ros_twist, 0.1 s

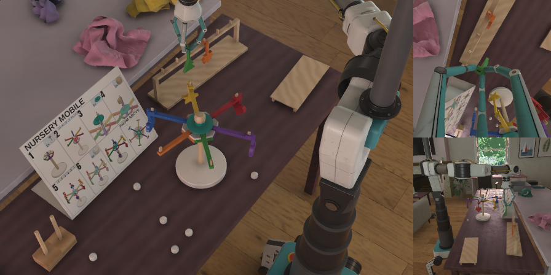R 640 -269 235, 6 -1 -100, -97 24 -6, 15, tips 0 -22 199, 8 5 199, -9 5 199. Base. Camera -123 904 1574, 31 -52 -79, -86 -50 -1

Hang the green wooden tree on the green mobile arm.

twist: {linear: {x: -0.185, y: 0.111, z: 0.109}, angular: {x: -0.01, y: 0.01, z: -0.21}}
gripper: {position: 0.000}
thumb: {thumb_x: 0.000, thumb_y: 0.016, thumb_z: -0.006}
index: {index_x: -0.014, index_y: -0.011, index_z: -0.009}
middle: {middle_x: 0.020, middle_y: -0.007, middle_z: -0.006}
cmd_vel: {linear: {x: 0.000, y: 0.000}, angular: {z: 0.00}}
